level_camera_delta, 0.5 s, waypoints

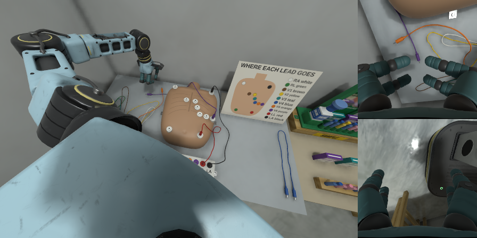R 157 929 -330, -3 100 -4, -80 0 60, 112, tips 19 -66 131, 19 66 131, -19 66 131, -19 -66 131. L -152 520 520, 5 100 -3, -35 -1 -94, 20, tips 19 18 109, 19 -18 109, -19 -18 109, -19 18 109. Base. Head 40 62. Camera 1439, 0 88 47, 100 0 0

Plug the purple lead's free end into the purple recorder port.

R500500500500500500500t500500500i500500500m500500500r500500500 L478614513502469504501t500501500i500500500m500500500r500500500 B500500500
